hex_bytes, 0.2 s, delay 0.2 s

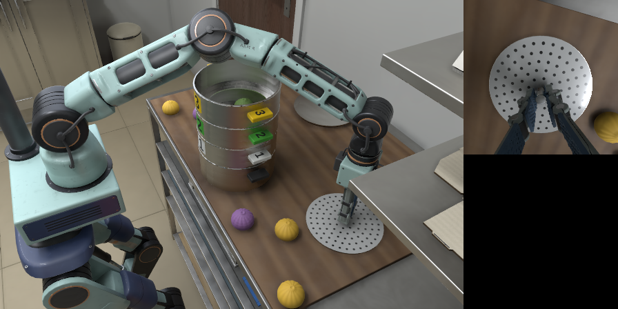R 267 739 614, 0 100 0, -57 0 -82, 17. Base. Camera 789, -1 67 75, 100 1 0

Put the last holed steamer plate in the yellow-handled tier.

8007FD73F800800800FFE800800800
